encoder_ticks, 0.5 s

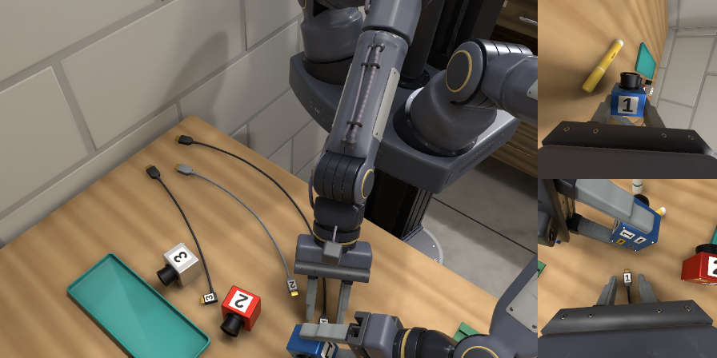R joints 111 -81 142 72 50 24 -26, 490 285 27, 39 36 -84, 68 -73 0, 36. L joints 55 48 29 84 29 52 -30, 545 324 68, 43 -75 -50, 23 -44 87, 50. Torso joints 537. Camera 762 481 722, -41 -51 -76, -78 62 0
3313,1130,3661,2863,2615,2317,1747,36,2673,2597,2376,3000,2373,2641,1709,50,537

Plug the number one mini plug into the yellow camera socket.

3320,1123,3673,2868,2627,2294,1730,36,2673,2595,2377,3003,2374,2640,1709,40,537
